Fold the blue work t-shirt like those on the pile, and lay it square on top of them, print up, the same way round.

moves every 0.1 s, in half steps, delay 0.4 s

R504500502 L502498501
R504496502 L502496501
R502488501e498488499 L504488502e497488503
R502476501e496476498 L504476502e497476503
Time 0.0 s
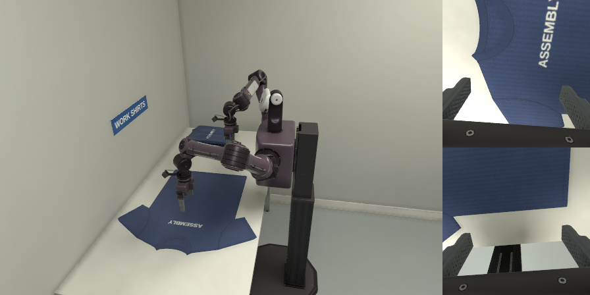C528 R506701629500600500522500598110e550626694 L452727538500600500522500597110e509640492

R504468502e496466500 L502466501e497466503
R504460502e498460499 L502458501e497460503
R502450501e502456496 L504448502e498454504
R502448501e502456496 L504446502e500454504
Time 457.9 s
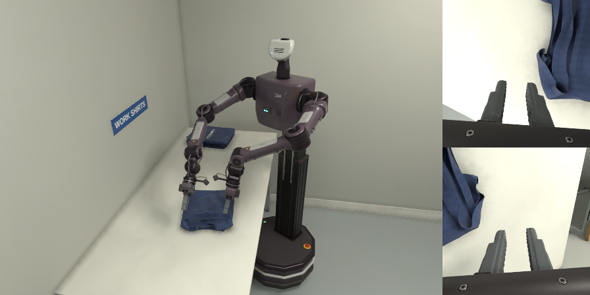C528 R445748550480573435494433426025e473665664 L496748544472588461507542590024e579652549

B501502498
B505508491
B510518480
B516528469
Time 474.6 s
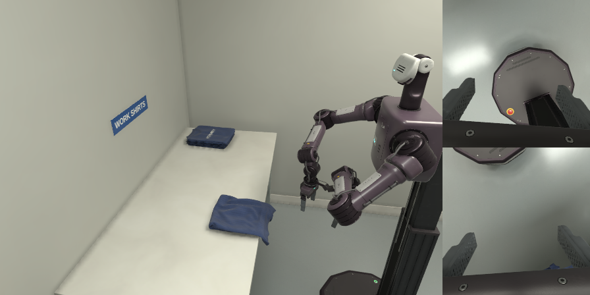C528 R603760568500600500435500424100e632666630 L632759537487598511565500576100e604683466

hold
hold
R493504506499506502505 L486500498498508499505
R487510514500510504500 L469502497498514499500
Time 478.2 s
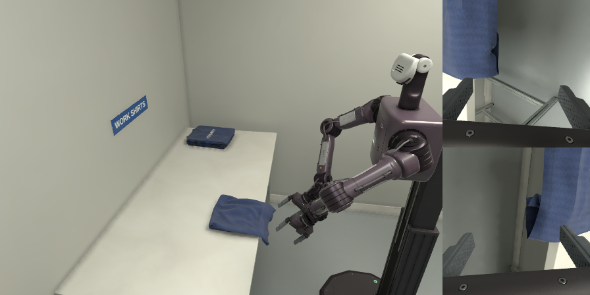C528 R578783583426567511433426499105e644681632 L569778532437576514575565485105e595668466

R497498501499508517500 L496508500505500524500e527548519
R500500500498506514500e515528472 L497508501504500521500e537556506
R500500500498506514500 L498506499504500519500e539554502
R502498501499506513500 L500504500505502518500e535546505
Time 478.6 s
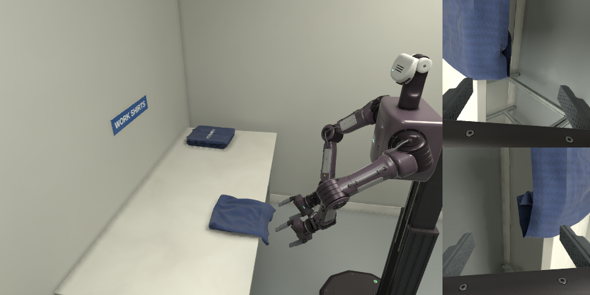C528 R577783583418555515445416505105e645687626 L566781532422560517559580487105e596672474

Re508514486
hold
L500498500
hold
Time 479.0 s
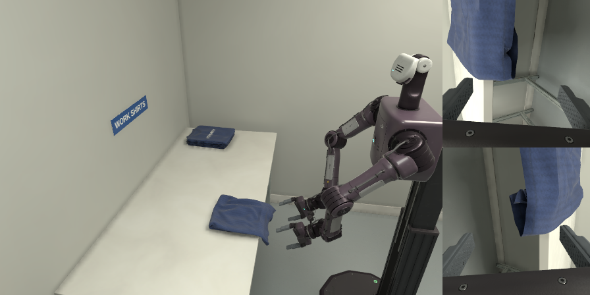C528 R576783583413545519456411509105e649693620 L564783532414546519545589489105e603683477

hold
hold
R493498501501500503505 L495498502501500503505e507510499
R486500502502500505500e508510488 L487500505502500505500e513516499
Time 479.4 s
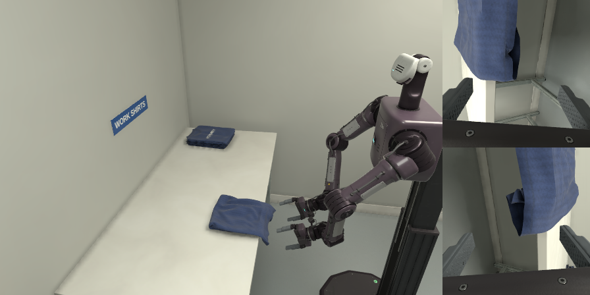C528 R576783583412543520458410510105e650695619 L564783532412543521541590490105e605686478

R483502503502500505500e511514485 L482502507501500507500e514516502
R481502504501500507500e507512485 L481500509501500507500e515516505
R478500505501500507500e502510481 L480500511501500507500e518518504
R474500508501500507500 L476502509501500507500e523520503
R473500507501500507500 L474500508501500507500e524522506
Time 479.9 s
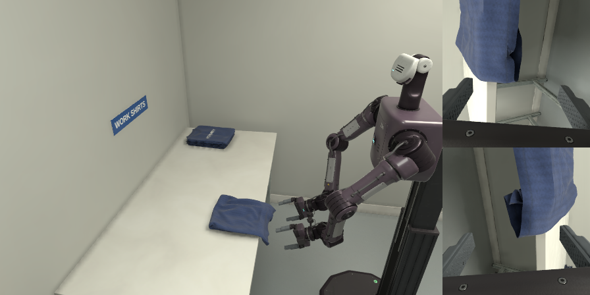C528 R574783584411541520460409509105e650696618 L563783533411541521540591491107e607688478

R471500507503500508500 L473498507503500508500e524522506
R469498506501500507500 L470498509503500508500e522520510
R466496507501500507500 L465498509501500507500e521518512
R461496509 L461496509500500504500e520514513
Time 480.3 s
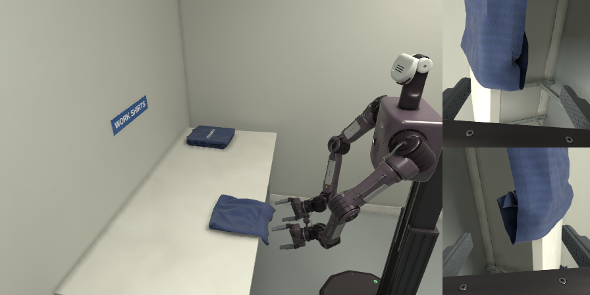C528 R569784585409536521465407508110e651698614 L557784535409536521535593492110e611692479

R458496510500500504500 L459496508501500503500e518512514
R456496511500500504500 L458496510501500503500
R461498509501500503500 L460496511500500504500
R468494508501500503500 L468496508500500504500
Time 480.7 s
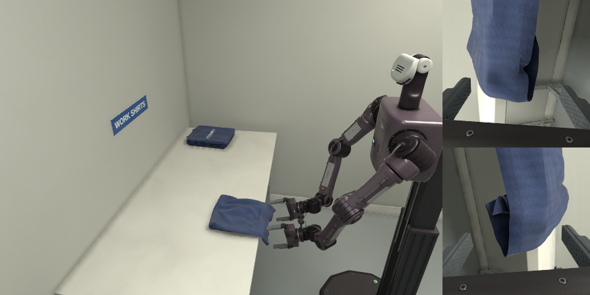C528 R562784587407530521470405507110e650700609 L550784537407530521529595493110e615696481

R478494505501500503500 L478494505501500503500
R490488502 L490488502
R502478501 L500478500
R506466501 L505468498
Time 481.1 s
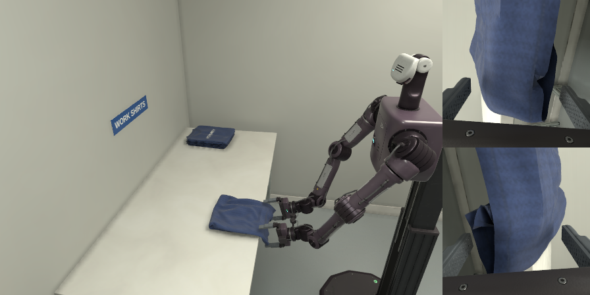C528 R552784589406528522473404506110e649700602 L540783539406528521527596494110e619698485

R510462498499500497500 L510462498499500497500
R512462497500500496500 L512462497500500496500
R514466498500500496500 L512466497500500496500
R515472496499500497500 L515470496499500497500
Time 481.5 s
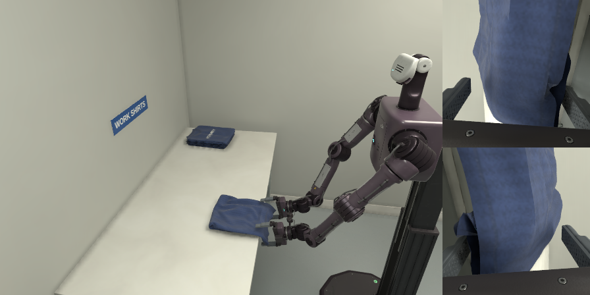C528 R549781590406527522474404506110e647699602 L537781540406526521526596494110e618698486

R515474496499500497500 L515474496499500497500
R515478496498500495500 L514478498500500496500
R514478498 L514478498500500496500
R512480497499498497500 L512480497499500497500
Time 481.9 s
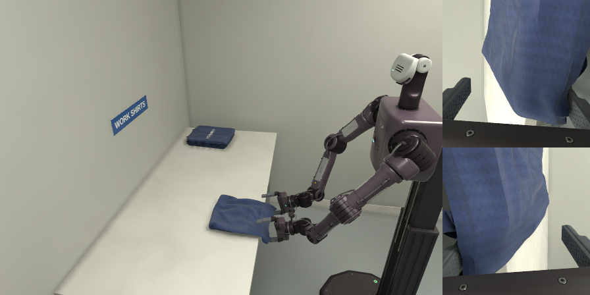C528 R551774589407530522471404506110e646694614 L539774539407529521529596494110e611692477

R512484499499500497500e495486517 L512484499499502497500
R507490499 L507490499
R503496497500500500500
hold
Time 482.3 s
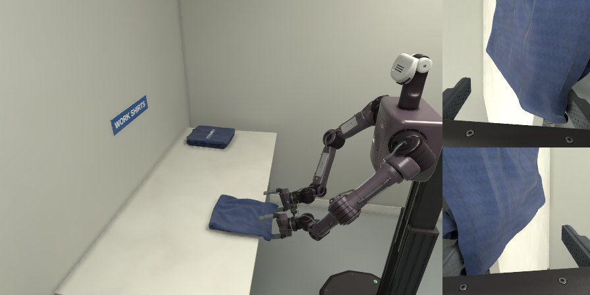C528 R554769589408533521468405507110e646691621 L542769539408533521532595493110e607688472

hold
R502498501 L503498499
hold
R502498501500500500493 L503498499500500500493
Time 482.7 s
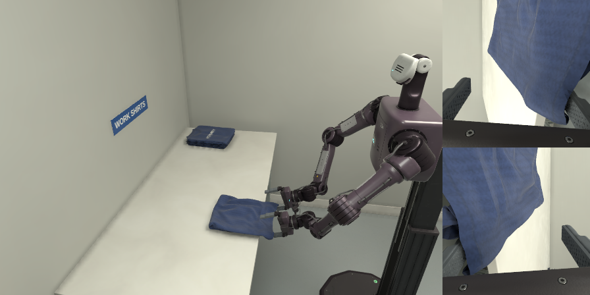C528 R555767588408534521467406508110e645689623 L543767538408534521533594492110e606686469

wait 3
R503498499500500500493
L501498498500500500493
R501498498500500500493
L503498499500500500493
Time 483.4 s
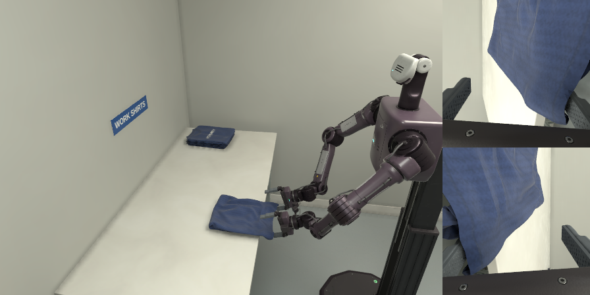C528 R555767589408534521467406508105e645689623 L544767538408534521533594492110e606686469

R503498499500500500493
L502498501500500500493
R502498501500500500493 Le497496507
L503498499500500500493
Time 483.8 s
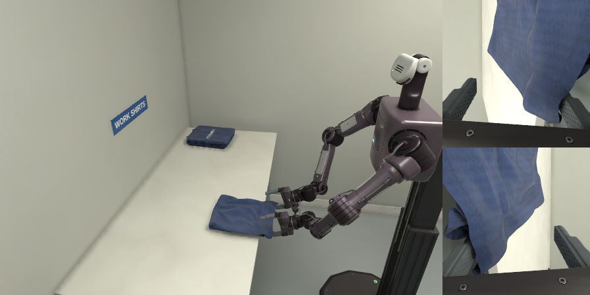C528 R555767588408534521467406508091e645689623 L543767538408534521533594492096e606686469

R503498499500500500493
L502498501500500500493
R503498499500500500493
L502498501500500500493
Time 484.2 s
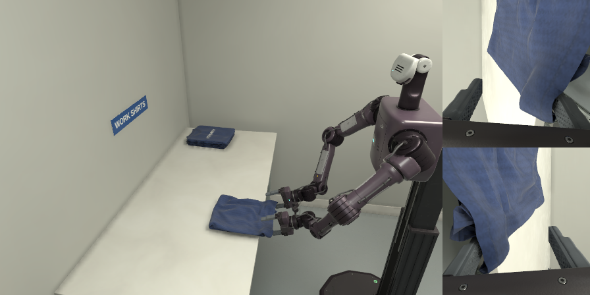C528 R555767588409534521466406508077e645689623 L544767538409534521533594492082e606686470

R502498501500500500493
L503498499500500500493
R500498500502500501493
L501498498499500502493
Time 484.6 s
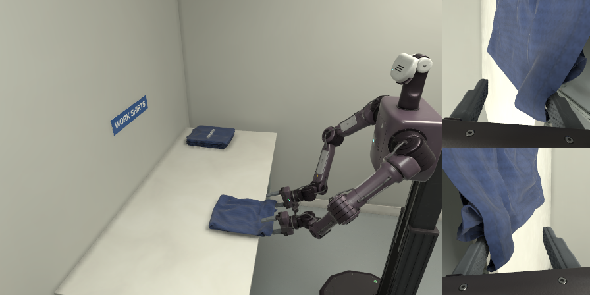C528 R555767588409535521466406508063e645689623 L544767538409534521534594492068e606686470

R503498499500500500493
L502498501500500500493
R503498499499500502493
L503498499502500501493
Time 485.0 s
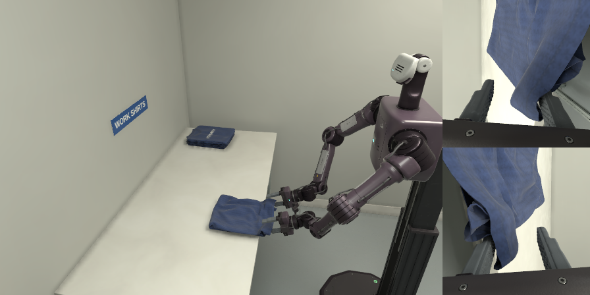C528 R555767589409534521466406507049e645689623 L544767538409535521534594492054e606686470

R503498499500500500493
L503498499500500500493
R502498501500500500493
L502498501500500500493
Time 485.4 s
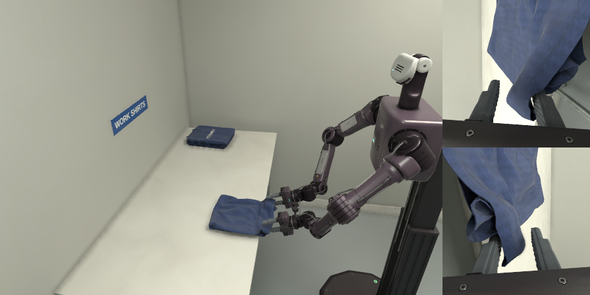C528 R555767589408534521467406508035e645689623 L543767538409534521533594492040e606686470

R503498499500500500493
L503498499500500500493
R503498499500500500494
L503498499500500500495
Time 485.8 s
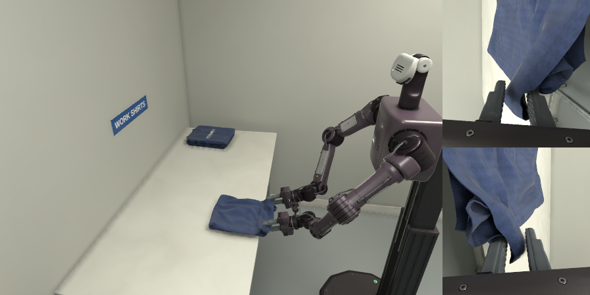C528 R555767589408534521467406508021e645689623 L544767538408534521533594492026e606686470

R500498500500500500497
L500498500500500500497
R503498499
hold
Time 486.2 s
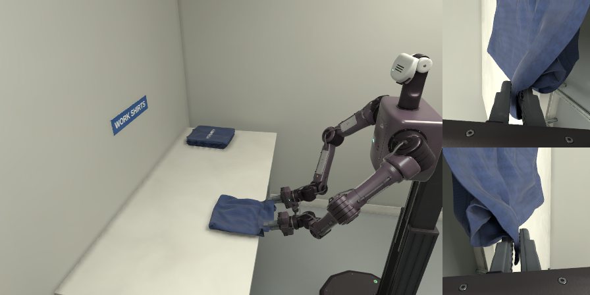C528 R555767588409534521466406508007e645689623 L544767538409534521533594492012e606686470

R505502498500500500497 L505500498
R510508498 L510506498
R512512497 L512512499
R512514497 L512514499
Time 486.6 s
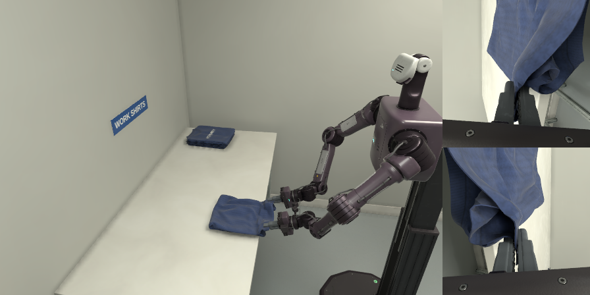C528 R555767589409534521466406508004e645689623 L543767538409535521534594492004e606686470

R512514499 L512516497
R514514498 L512514497
R515514496 L512514497
R512514497 L511514496
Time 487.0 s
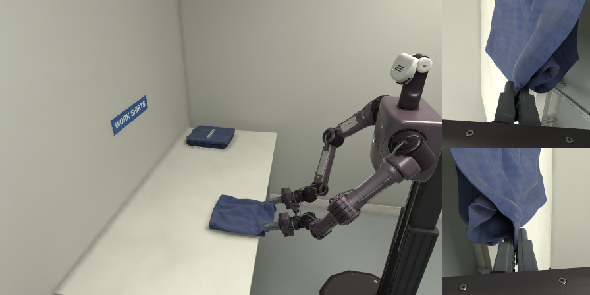C528 R557769588409535521466406508004e646690622 L544769538409534521534594492004e607687470

R512514497 L512514499
R514514498 L512514499e518520504
R512512497 L510512498e517518501
Le508510501
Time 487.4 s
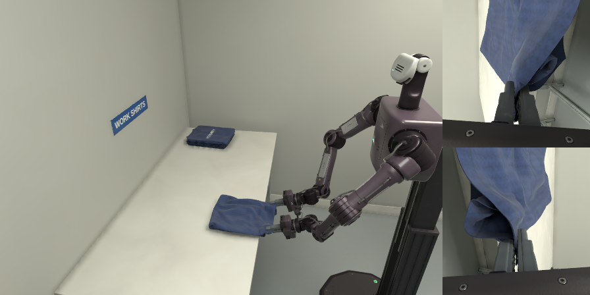C528 R559772588409535521466406508004e647692620 L547772538409534521534594492004e609689472

hold
L503498499
R502498501
hold
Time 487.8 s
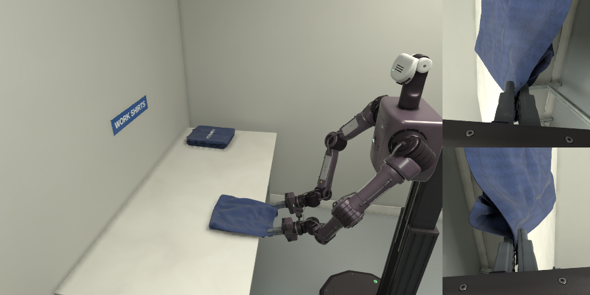C528 R561776587409534521466406508004e648694618 L549776537409534521534594492004e612692472

hold
hold
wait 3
R497484501 L496484500
R492470503499500497500 L490470502
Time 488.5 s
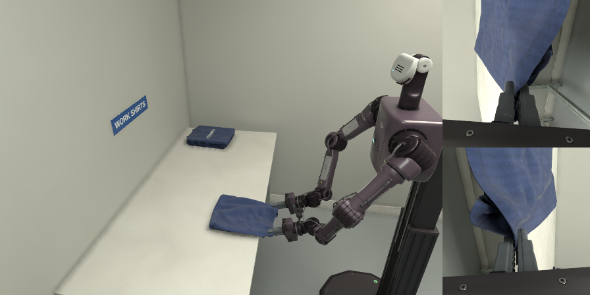C528 R561776587409534521466406508004e648694618 L549776537409534521534594492004e612692472

R487460505 L486460502499500497500
R485454504499500497500e486470531 L484454502498500495500
R480448506500500496500 L481448503500500496500
R477444507500500496500 L479444504500500496500
R475440506498500495500 L473440506498500495500
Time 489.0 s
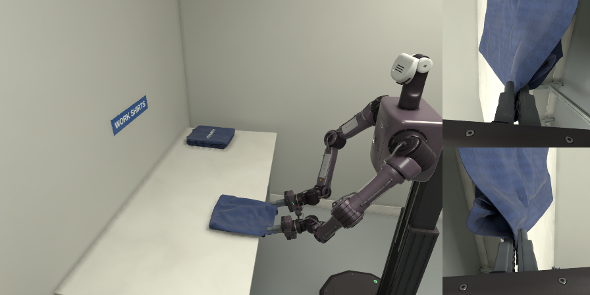C528 R560772587409536521465407508004e647692621 L547772537409535521534594492004e610691470

R471436507498498495500 L469436506500500496500e479462473
R468432508498498495500 L468432508500500496500
R465432509498500495500 L465430509498500495500
R461430509500500496500 L462430507498500495500
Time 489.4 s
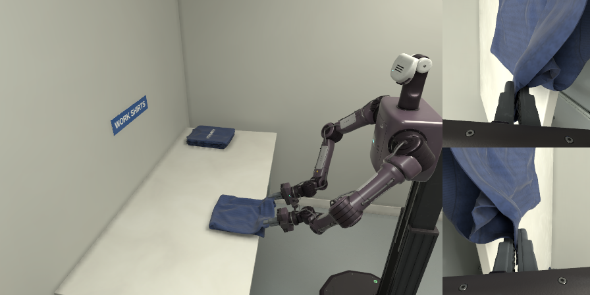C528 R555760589410539521462408509004e645685628 L542760538410539521538592491004e605684464

R458428510500500496500 L459428508500500496500
R456428511498500495500e499476517 L456428511500500496500
R454430510498500495500e495480511 L453430512498500495500
R449434512498500495500 L449434512498500495500
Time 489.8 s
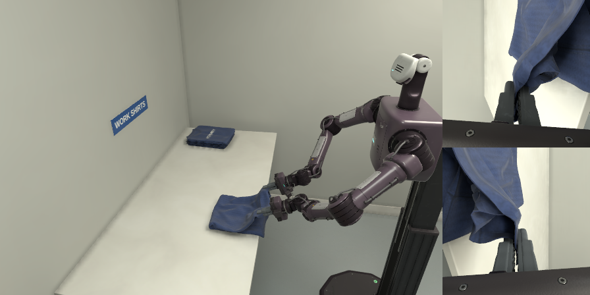C528 R547746591412543520459409510004e645678636 L534746540412542520541591490004e602676457

R446438513 L445438511500500496500
R442440513 L442440513
R440442513 L439442514e483488528
R437448514 L437448514
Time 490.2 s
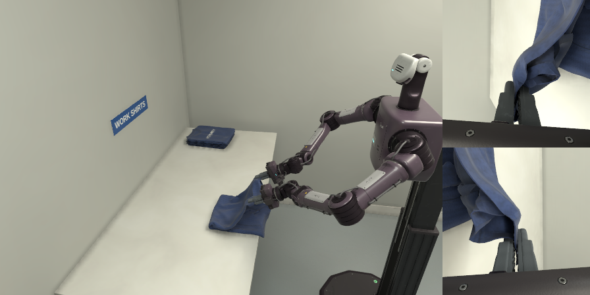C528 R536731593413546520455411510004e645673640 L524730543413546520544589489004e601671453

R436454515 L436454515
R438464516 L439464514
R439472514501500503500 L442472513501500503500
R442476513502500505500 L442476513502500505500
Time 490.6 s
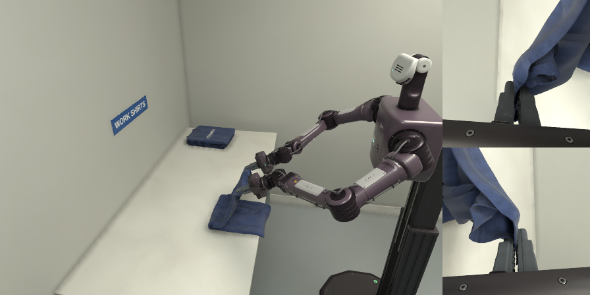C528 R523718596414547520455412510004e642671638 L510718546414547520546588489004e598669456

R447480511502500505500 L444480512501500507500
R449484510502500505500 L449484512501500507500
R454486510499500506500 L456486511501500507500
R461488509500500504500 L461490509
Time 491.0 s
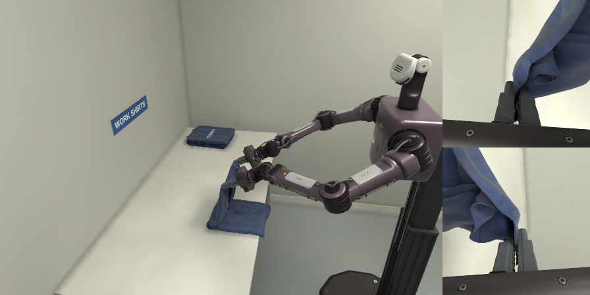C528 R508711600413546520456411510004e635669633 L495711549413546520545589490004e595667464

R470492509500500504500 L469492506501500503500
R485496504501500503500 L485494504501500503500
hold
hold
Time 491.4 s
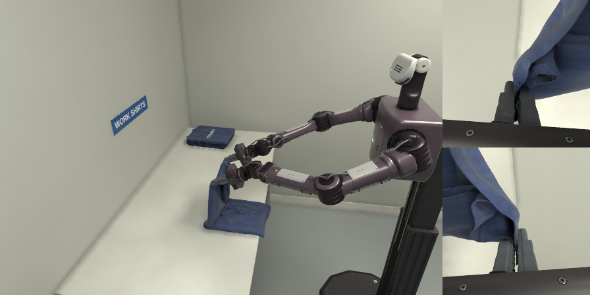C528 R496709602412542520459409510004e629667625 L483708552411542520541591491004e593665474

R504496500
hold
hold
B501500500
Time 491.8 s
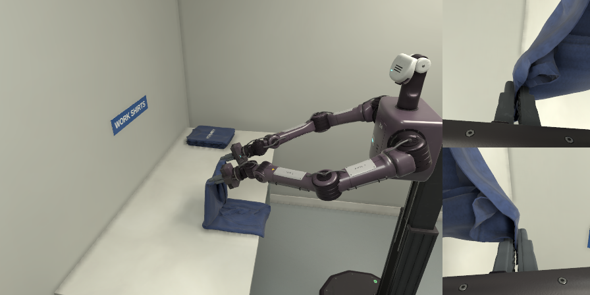C528 R493708603411541520460409509004e626666621 L480708553411541520540591491004e592665478

B506500500
B513500500
B520500500
B525500500
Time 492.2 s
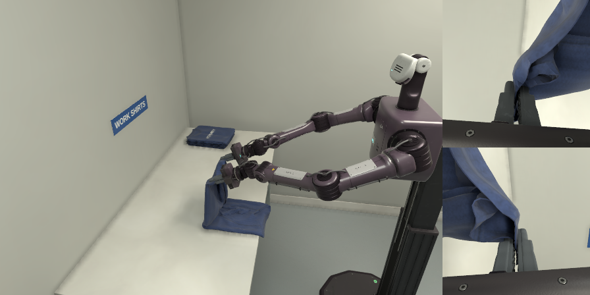C528 R493708603411541520460409509004e626666621 L480708553411541520540591491004e592665478

B530500500
B535500500
B538500500
B539500500
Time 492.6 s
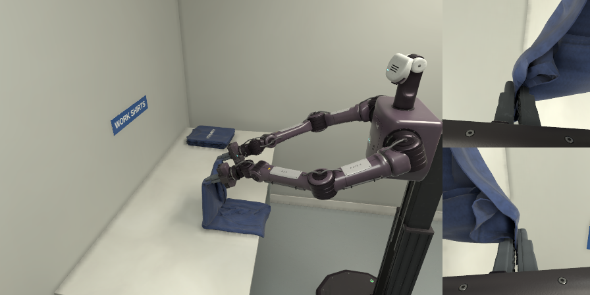C528 R487708605411541520460409509004e621666622 L474708554411541520539591491004e587665480

B540500500
B540500500
B538500500
B534500500
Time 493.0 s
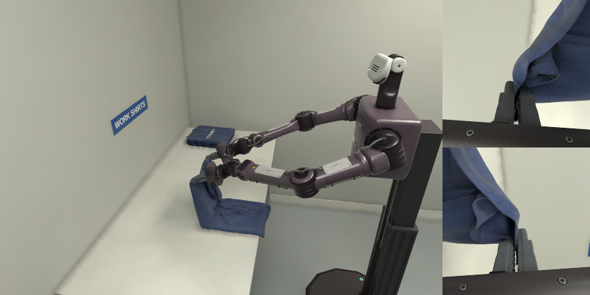C528 R471708608411541520460409509004e607666625 L458708558411541520540591491004e573665483

B530500500
B525500500
B519500501
B512500501
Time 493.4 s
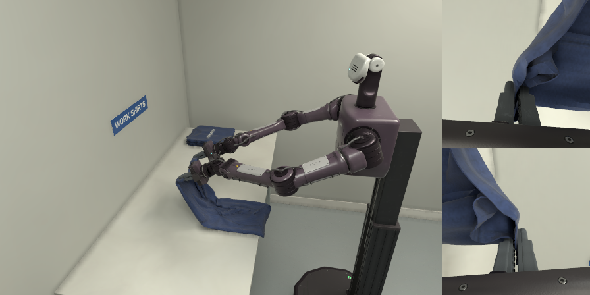C528 R454708612411541520460409509004e590666630 L441708562411541520540591491004e556665487

B505500500
hold
hold
hold
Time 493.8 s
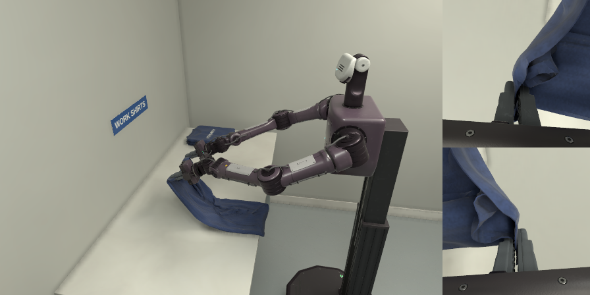C528 R444708614411541520460409509004e579666633 L431708564411541520540591491004e545665489

hold
hold
hold
hold
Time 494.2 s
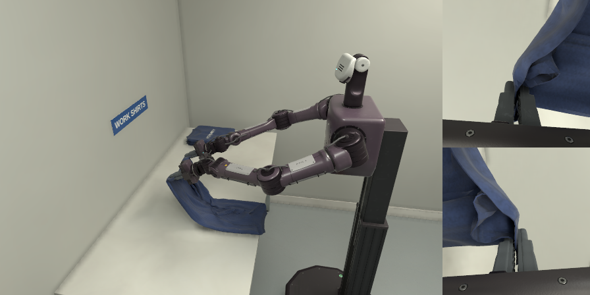C528 R444708614411541520460409509004e578666633 L432707564411540520539591491004e544665489

hold
hold
hold
hold
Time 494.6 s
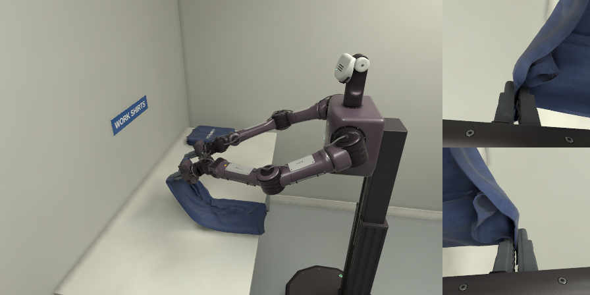C528 R443708614411541520460409509004e577666632 L431708564411541520540591491004e544665490

hold
hold
hold
B498500500
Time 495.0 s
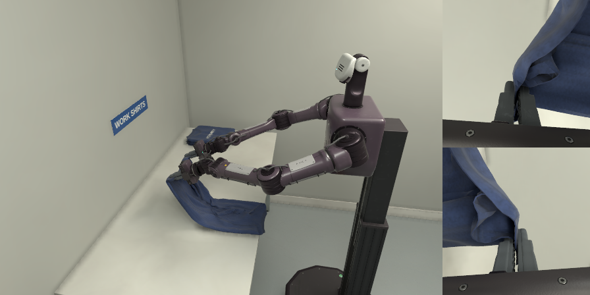C528 R444708614411541520460409509004e577666632 L431708564411541520540591491004e544665490

B490500500
B476500500
B461500501
B450500501
B444500501
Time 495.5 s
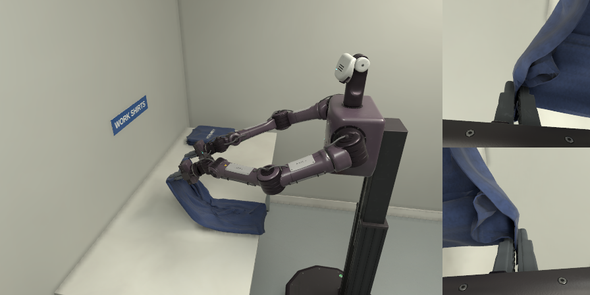C528 R444708614411541520460409509004e578666632 L431708564411541520540591491004e544665490

B442500500
B447500500
B455500500
B467500501
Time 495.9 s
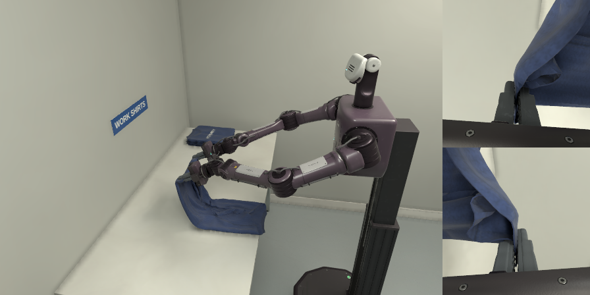C528 R458708611411541520460409509004e593666630 L446708560411541520540591491004e559665485

B482500500
hold
hold
hold
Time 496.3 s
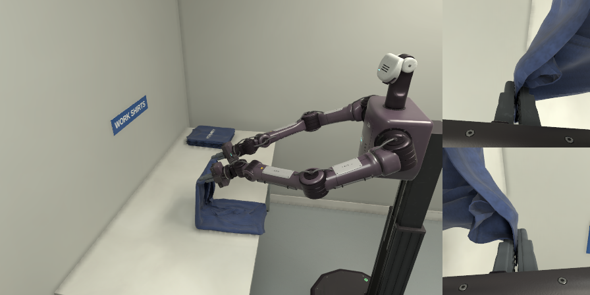C528 R483707605411540520460409509004e615666623 L470707554411540520539592491004e582665481

hold
hold
hold
hold
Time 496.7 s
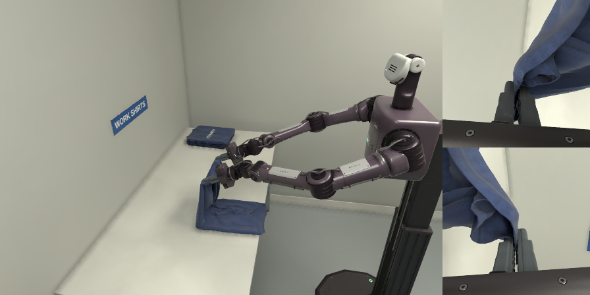C528 R486708604411541520460409509004e619666621 L473708554411541520540591491004e586665481

hold
hold
hold
hold
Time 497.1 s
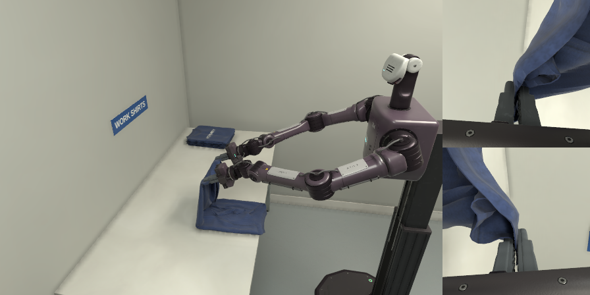C528 R486708604411541520460409509004e620666623 L474707553411540520539591491004e586665479

hold
hold
R504498500
hold
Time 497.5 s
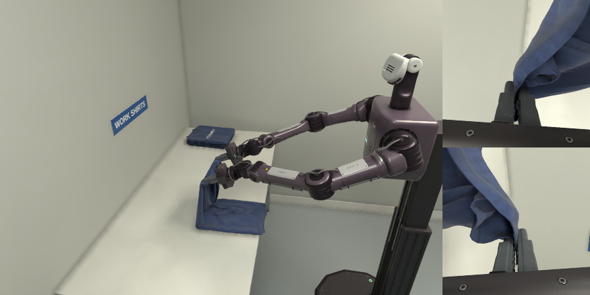C528 R486708604411541520460409509004e619666622 L473708554411541520540591491004e586665480

hold
hold
hold
hold
